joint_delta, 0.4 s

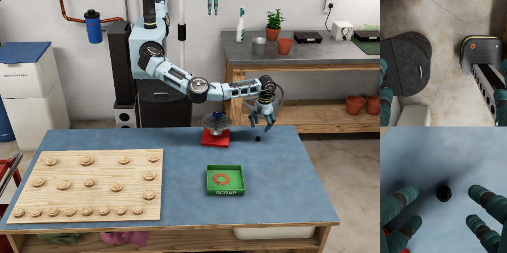R joints 66 36 -54 54 62 -95 48, 598 -349 78, 0 0 -100, 79 -62 0, 50, tips 19 -33 131, 19 33 131, -19 33 131, -19 -33 131. L joints 5 134 7 92 134 -99 96, 382 422 397, 0 0 -100, 0 -100 0, 112, tips 19 66 131, 19 -66 131, -19 -66 131, -19 66 131. Torso joints 753. Base. Camera 277 -1733 1031, -1 82 -57, 100 1 0

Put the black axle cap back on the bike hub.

R434563561576561565490496t499500500i500499500m500499500r500501500 L501500500501500500500500
